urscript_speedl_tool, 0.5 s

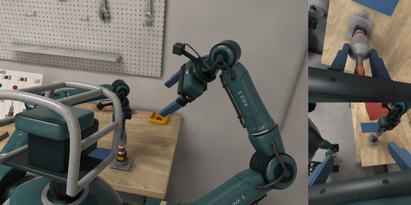R 51 321 653, -60 73 33, 14 -31 94, 110. L -115 632 923, 0 100 0, 9 0 100, 41. Base. Camera 811, 2 46 89, 100 -4 0

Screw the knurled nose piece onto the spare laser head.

speedl(in_tool([0.000, 0.000, 0.000, 0.00, 0.00, 0.00]), a=5) # right
rq_move(0) # right
speedl(in_tool([0.002, 0.000, 0.023, 0.00, 0.00, 0.00]), a=5) # left
rq_move(186) # left
set_base([0.000, 0.000, 0.000])
